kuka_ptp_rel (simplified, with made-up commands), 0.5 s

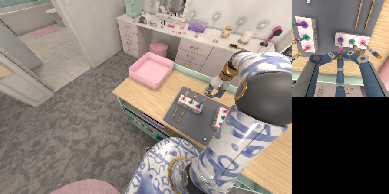R joints -23 22 -22 93 8 66 -67, 522 52 212, 0 -1 -100, 40 92 -1, 10, tips 0 -14 146, 12 6 146, -10 6 146. Torso joints 504. Base. Camera 0 190 716, 47 31 -83, 55 -83 0

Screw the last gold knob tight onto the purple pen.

PTP_REL {A1 -0.01, A2 0.22, A3 0.15, A4 1.01, A5 0.11, A6 -1.22, A7 -0.03}
GRIP(0.0)
